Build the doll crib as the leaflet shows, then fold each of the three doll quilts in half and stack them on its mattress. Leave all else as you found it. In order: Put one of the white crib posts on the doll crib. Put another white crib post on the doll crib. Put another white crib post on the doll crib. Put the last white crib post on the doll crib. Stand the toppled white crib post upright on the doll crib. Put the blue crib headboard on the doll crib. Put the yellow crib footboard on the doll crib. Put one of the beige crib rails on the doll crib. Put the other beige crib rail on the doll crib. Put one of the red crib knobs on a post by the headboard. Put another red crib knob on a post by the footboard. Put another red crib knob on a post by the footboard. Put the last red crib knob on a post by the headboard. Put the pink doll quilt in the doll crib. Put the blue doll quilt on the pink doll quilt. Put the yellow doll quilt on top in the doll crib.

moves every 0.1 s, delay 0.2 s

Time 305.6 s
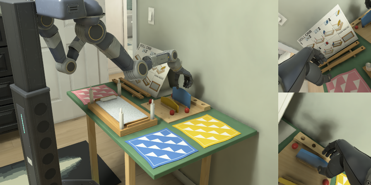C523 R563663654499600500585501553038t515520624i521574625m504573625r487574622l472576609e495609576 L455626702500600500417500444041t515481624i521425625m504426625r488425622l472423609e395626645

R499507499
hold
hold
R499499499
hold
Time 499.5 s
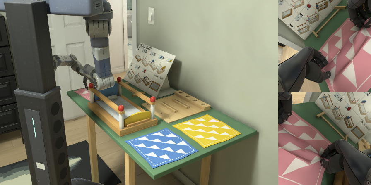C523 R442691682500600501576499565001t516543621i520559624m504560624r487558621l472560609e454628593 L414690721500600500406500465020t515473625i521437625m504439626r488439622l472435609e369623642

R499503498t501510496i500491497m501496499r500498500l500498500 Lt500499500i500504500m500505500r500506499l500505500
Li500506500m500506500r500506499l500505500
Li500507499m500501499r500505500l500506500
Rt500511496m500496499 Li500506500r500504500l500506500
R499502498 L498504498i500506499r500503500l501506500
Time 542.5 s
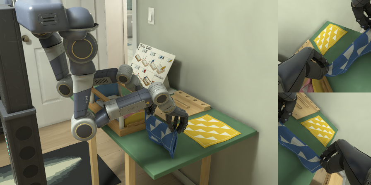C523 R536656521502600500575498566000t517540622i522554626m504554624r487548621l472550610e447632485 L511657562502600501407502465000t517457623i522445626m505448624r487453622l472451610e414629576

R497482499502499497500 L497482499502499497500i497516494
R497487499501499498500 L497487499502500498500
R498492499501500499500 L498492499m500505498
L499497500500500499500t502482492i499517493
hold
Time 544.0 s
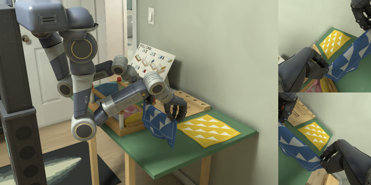C523 R535644520508600504574491566000t517540622i522554626m504554624r487548621l472550610e448632485 L510644561508600505407509464000t515458623i519446626m504450625r487453622l472451610e415629576

hold
hold
hold
hold
hold
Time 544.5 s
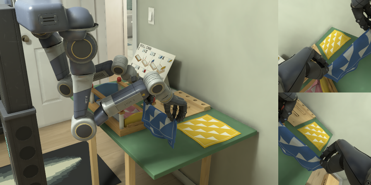C523 R535644520508600504574491566000t517540622i522554626m504554624r487548621l472550610e448632485 L510644561508600505407509464000t515458623i519446626m504450625r487453622l472451610e415629576

hold
hold
hold
hold
hold
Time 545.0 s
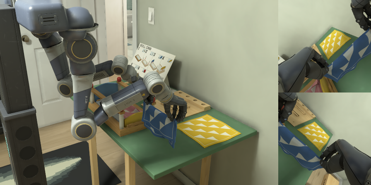C523 R535644520508600504574491566000t517540622i522554626m504554624r487548621l472550610e448632485 L510644561508600505407509464000t515458623i519446626m504450625r487453622l472451610e415629576

hold
R497494501 L497494501
R496488502 L495488502
R494482504 L493483503500499500500
R491478506500499500500 L490479505
R488475509 L486475509
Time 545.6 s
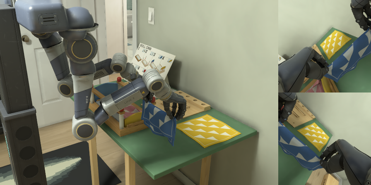C523 R534641521508600504575491566000t517540622i522554626m504554624r487548621l472550610e448632485 L509641561508600505407509464000t515458623i519446626m504450625r487453622l472451610e415629576

R484475513500499500500 L483474513500499500500
R479482520 L479482519
R476490524 L476490524
R475495526499500500500 L475495526500500501500
R476496527 L476496527
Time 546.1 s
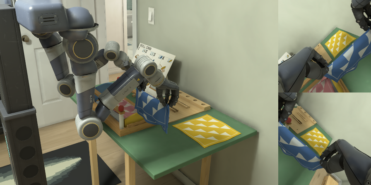C523 R526629529508600505574491567000t517540622i522554626m504554624r487548621l472550610e452632486 L500630569508600505408509463000t515458623i519446626m504450625r487453622l472451610e414629576

R477497528 L477497527
R477498528500500501500 L477498528
R477498527 L477498528500500501500
R478498527 L477499528
R478499528500499501500 L477499528500500501500
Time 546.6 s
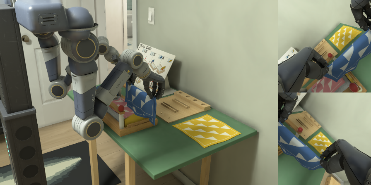C523 R513628544507600504574492567000t517540622i522554626m504554624r487548621l472550610e451632485 L487628584507600505408509462000t515458623i519446626m504450625r487453622l472451610e403631577

R477500528 L477499528
R477501527 L478500527500500501500
R478501527499500501500 L478501527499500501500
R478502527 L478502527
R478503527 L478503528500500501500
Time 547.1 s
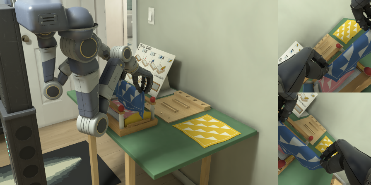C523 R501628560506600503573494568000t517540622i522554626m504554624r487548621l472550610e455632488 L475628600506600504407507463000t515458623i519446626m504450625r487453622l472451610e395632575

R478504527500500501500 L478504528500500501500
R478504527499500502500 L478505527499500502500
R479506527 L478506527
R479507527499500501500 L479507527499500501500
R479510525499500502500 L479510526499499502500
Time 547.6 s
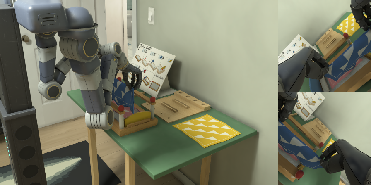C523 R489630576504600501574496568000t517540622i522554626m504554624r487548621l472550610e461630497 L463630616503600502407504463000t515458623i519446626m504450625r487453622l472451610e392632572

R481513523499500502500 L480513524499499502500
R484516518499500502500 L484516518499500502500
R488517513500500502500 L488517513500500502500
R492514508 L492514509500500502500
R495510505500500501500 L494509505
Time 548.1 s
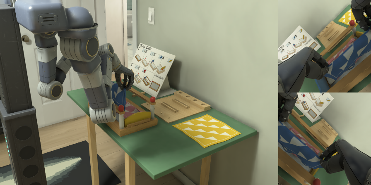C523 R479638589500600499574501567000t517540622i522554626m504554624r487548621l472550610e463628505 L453638629500600500407500462000t515458623i519446626m504450625r487453622l472451610e393632571

R497505502 L497504502
hold
hold
hold
hold
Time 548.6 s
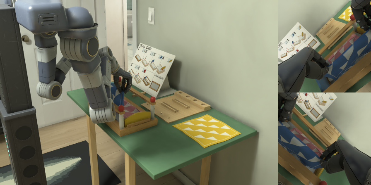C523 R477642591499600499574502567000t517540622i522554626m504554624r487548621l472550610e463628505 L451641631499600500407499462000t515458623i519446626m504450625r487453622l472451610e392632570

R500500498
R501500497 L500499498
L500499497
hold
hold
hold
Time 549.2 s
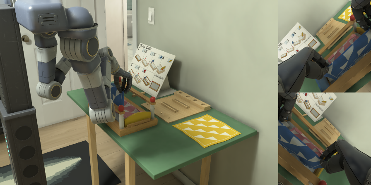C523 R477642591499600499574502567000t517540622i522554626m504554624r487548621l472550610e463628505 L451641631499600500407499462000t515458623i519446626m504450625r487453622l472451610e392632570

hold
R500502499 L500502500
R501504500 L501505500
R502507501 L502507500
R503509501 L503508501
R504509501 L504509502
R505509501 L504509502
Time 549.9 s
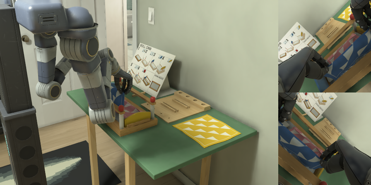C523 R478644591499600499574502567000t517540622i522554626m504554624r487548621l472550610e463628504 L452643631499600500407499462000t515458623i519446626m504450625r487453622l472451610e391632569

R505508502 L504508502
R505508502 L505508503
R504508502 L505508502
R503509501 L503509501
R502510500 L501510500
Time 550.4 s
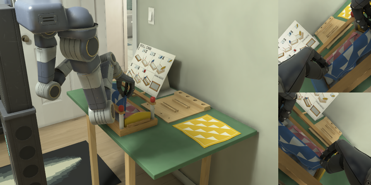C523 R481649593499600499574502567000t517540622i522554626m504554624r487548621l472550610e462628503 L455649633499600500407499462000t515458623i519446626m504450625r487453622l472451610e391632570

R501510499 L501510500
R501510500 L501509500
R502509501501500499500 L502509501501500499500
R505508502502500498500 L504507502501500498500
R506506503502500497500 L506506503502500497500
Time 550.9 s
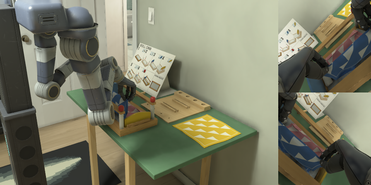C523 R482655594499600499574502567000t517540622i522554626m504554624r487548621l472550610e462629502 L456654634499600500407499462000t515458623i519446626m504450625r487453622l472451610e390631569

R506505503502500496500 L507506504503500496500
R507505503502500496500 L506506503502500496500
R507506503503500496500 L506505503502500496500
R507506503503500496500 L507505504503500496500
R507505503503500496500 L507505504503500496500
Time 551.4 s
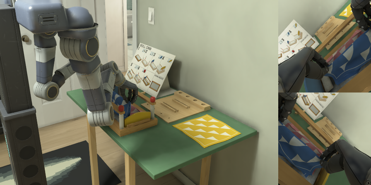C523 R486658596505600502574495567000t517540622i522554626m504554624r487548621l472550610e462629501 L460659636505600503407505462000t515458623i519446626m504450625r487453622l472451610e389631568

R507505503503500496500 L506505504503500496500
R506506503503500496500 L506506504503500496500
R506506504503500495500 L506505504503500495500
R507506503503500496500 L506506503503500495500
R506506503503500496500 L506507503503500496500
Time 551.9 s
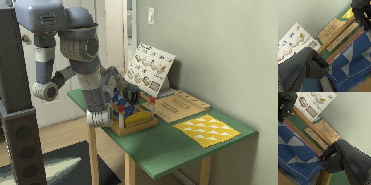C523 R490662599512599507573486567000t517540622i522554626m504554624r487548621l472550610e461630499 L464662639512599508408514463000t515458623i519446626m504450625r487453622l472451610e388631567

R506507503502500496500 L506507503503500496500
R505507503502500496500 L506507503503500496500
R505507502503500496500 L505508502502500497500
R505508502502500497500 L504508502502500497500
R505509502502500497500 L504507502502500497500
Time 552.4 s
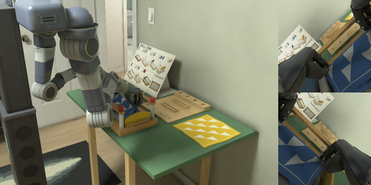C523 R494666601520597512572477566000t517540622i522554626m504554624r487548621l472550610e461630499 L468666641520597513410523464000t515458623i519446626m504450625r487453622l472451610e387631566

R505508502502500497500 L504508502502500497500
R504509502502500497500 L505508503502500497500
R504509502502500497500 L504509502502500497500
R503507501502500498500 L502507501502500497500
R502504500 L501505501
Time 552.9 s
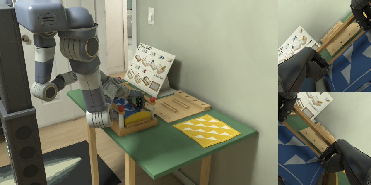C523 R497671603526595515570471565000t517540622i522554626m504554624r487548621l472550610e461630499 L471671643525595516411530465000t515458623i519446626m504450625r487453622l472451610e387631567

R500502499501500499500
R500500499
hold
hold
R500499499500500499500t501515495i498487495m501497499r500501501l500501500 L499500499501500499500t502484493i500514494m500503498r500499500l500499500
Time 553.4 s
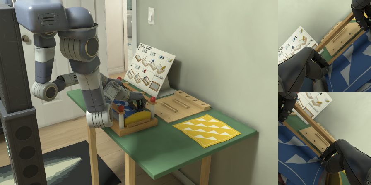C523 R498673604528594517569468565000t517540622i522554626m504553624r487548621l472550610e461630499 L472673644528594518412532465000t515458623i519446626m504450625r487453622l472451610e388631567

R500499499501500499500t499505499i498496498m500502500r500508501l498507501 L499500499502500498500t501495497i501505497m500496499r499492500l499493500
R499499499501500498500t498493501i498506499m500508501r499515501l499517501 L499499499t500508501i501494499m500489501r499483502l499487500
R499499498501500498500t498489502i499511500m500510501r500511500l500512500 L499498499501500498500t499513502i501491499m500487501r500488500l500485500
R499498498501500498500t499487502i500511500r501509499l501507499 L500497499501500498500t499515502i500490499m500490501r501492499l501492500
R499497499502500498500t500493501i500506500m500504500l501504499 L499498498501500498500t500508501i500494500m500496500r501496499l501495500
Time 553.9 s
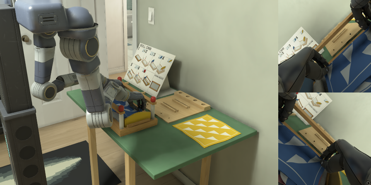C523 R498673604530594518568466564001t516540623i521555626m504557625r487556622l471558611e461630499 L472673644529594519412534466000t516458622i521444626m504445624r487444623l471444610e387631566

R499497499502500498500t500498500i500501500r500503500 L499497498502500498500t500502500i500498500
R499497499501500498500i500499500 L499497499501500498500
R499498499 Li500501500
hold
hold
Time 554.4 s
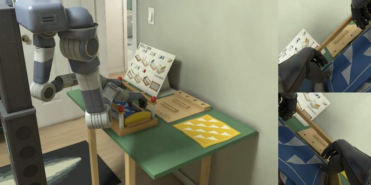C523 R498672604533592520567462563021t515529624i521565626m504565625r487565622l472567609e460630497 L472672644533592521414539467021t515471624i521435625m504436625r488435622l472434610e386631565

R499496498 L499496498501500500500
R498493498501500499500 L498493498501500499500
R498489498 L498489497
R497486498 L498486498501500499500
R497483497 L497482498500500500500
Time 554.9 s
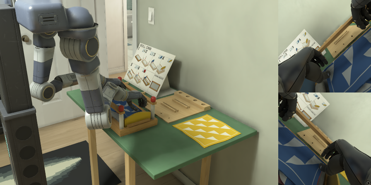C523 R498671604534592521567461563021t515529624i521564626m504565625r487565622l472567609e460630497 L472671644534592522414540467021t515471624i521436625m504436625r488435622l472434610e385631565

R497481497499500501500 L497480498499500501500
R498479498498500503500 L498479498498500503500
R498478499498500504500 L499478497498500504500
R499478499497500505500 L499478498497500505500
R499478498496500505500 L499478498496500506500
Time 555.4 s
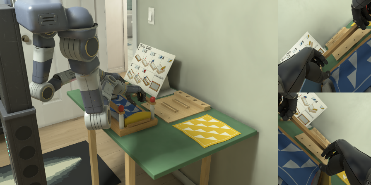C523 R496661603532593520568463564021t515529624i521564626m504565625r487565622l472567609e460630497 L470661643533592521414538466021t515471624i521436625m504436625r488435622l472434610e385631564

R499478497496500506500 L499479497496500506500
R499479497496500507500 L499479497496500507500
R500481497496500507500 L499481497496500507500
R500484497496500506500 L500484496496500506500
R500488497497500505500 L501488496497500505500
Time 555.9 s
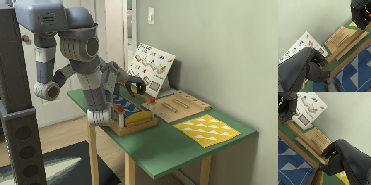C523 R495650602522597513571475566021t515529624i521564626m504565625r487565622l472567609e462629502 L470650642522597514410525464021t515471624i521436625m504436625r488435622l472434610e390631569

R500492497498500504500 L500491497498500504500
hold
R499498499
R499499499
hold
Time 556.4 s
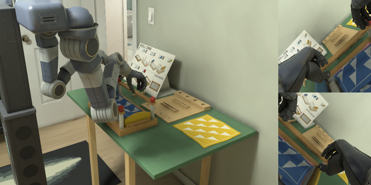C523 R495644601514599508573484567021t515529624i521564626m504565625r487565622l472567609e465627505 L469644640513599509409516463021t515471624i521436625m504436625r488435622l472434610e396632574

R501499499t500496500i500504500m500504500r500504500l500504500 L501499499t500505500i500495500m500495500r500495500l500495500
R507499498t500491500i500509500m500509500r500509500l500509500 L507499498499500500500t500509500i500491500m500491500r500491500l500490500
R514499497499500500500 L514498497
R522498496499499501500 L521498496500500501500
R529498495 L528498495499499501500
